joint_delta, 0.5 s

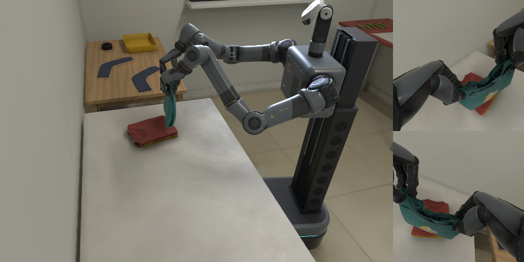R joints 66 39 -35 91 51 -87 53, 691 -82 1042, -1 21 -98, 100 1 -1, 3, tips 15 32 125, 24 50 125, 6 51 125, -13 47 121. L joints 61 15 -17 88 27 -99 42, 685 54 1044, 0 -23 -97, -100 1 -1, 3, tips 16 -31 125, 24 -49 124, 6 -52 125, -13 -47 121. Torso joints 555. Base. Camera 669 1238 1671, -7 -81 -58, -100 7 2

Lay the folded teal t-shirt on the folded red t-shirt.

R522492509441555506411497t503521493i499489495m500494497r500500500 L508485491497471461565497t503477493i499510496m500506497r500500500
